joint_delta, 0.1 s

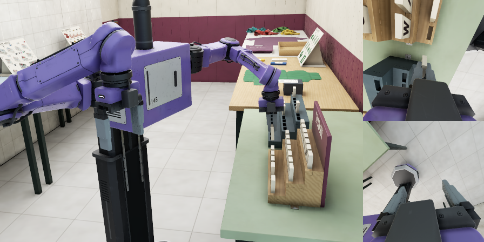R joints 79 99 131 125 -10 -148 90, 328 -408 330, 0 0 -100, 0 -100 0, 94. L joints 82 94 85 130 -74 -90 -2, 378 360 102, 9 0 -100, -92 -39 -8, 11. Torso joints 742. Base. Camera 908 -959 648, -56 75 -34, 81 58 -4

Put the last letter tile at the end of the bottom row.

L504403491499463511597489 B500500500
